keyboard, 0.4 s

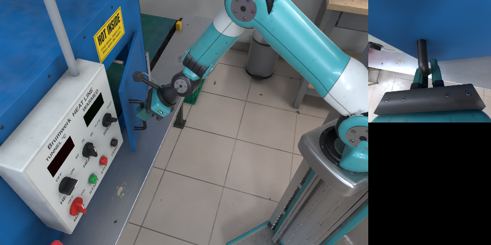R -125 708 631, -71 70 1, 1 0 100, 12. Camera 1745, 0 77 64, 100 -1 0

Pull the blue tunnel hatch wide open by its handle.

> d78 w24 q9 x12
